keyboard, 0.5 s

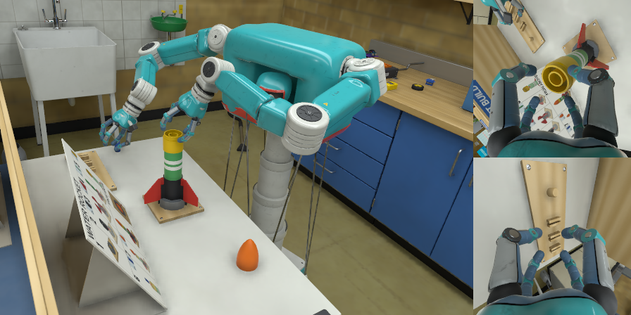R -381 634 1181, -51 82 -28, -84 -40 36, 43, tips 0 -29 122, 28 0 122, 0 28 122, -28 0 122. L -134 479 1008, -52 85 8, 70 37 62, 66, tips 0 40 123, 39 0 123, 0 -40 123, -39 0 123. Base. Camera 1512, 4 48 87, 100 -9 0

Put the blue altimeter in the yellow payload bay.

R> d12 f32 w78 i2 e28 l9 x3 thumb 0 1 0 index 1 0 1 middle 0 1 1 ring 0 0 1 L> d40 f3 s108 q15 j3 z14 thumb 0 2 0 index 3 0 0 middle 0 -2 0 ring -3 0 0
